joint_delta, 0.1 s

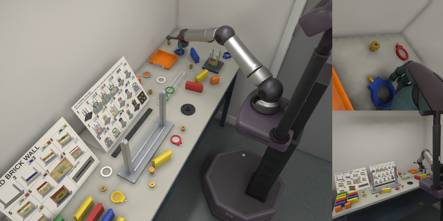R joints 24 71 1 48 -38 35 62, 716 -349 16, 0 0 -100, 51 -86 0, 30, tips 15 16 124, 15 79 125, 7 44 65, -10 41 58, -22 41 53. Torso joints 688. Base. Camera 1 1083 1258, 32 -56 -76, -86 -50 0

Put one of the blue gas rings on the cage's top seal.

R503488509503495509496485t502530493i503471493m500500498r500500499l500501499 B500500500
